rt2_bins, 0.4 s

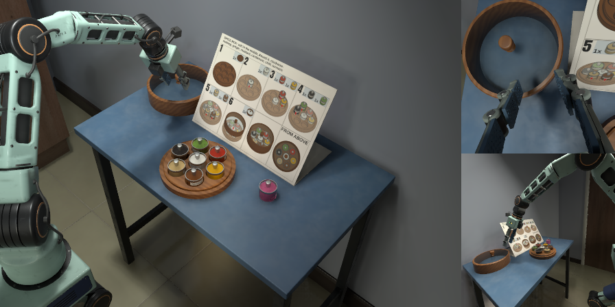R 673 234 145, 43 16 -89, 34 -94 0, 52. Base. Camera -116 -722 1053, 52 48 -71, 68 -74 0

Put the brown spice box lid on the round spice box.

0 167 177 119 128 127 139 160 128 128 128
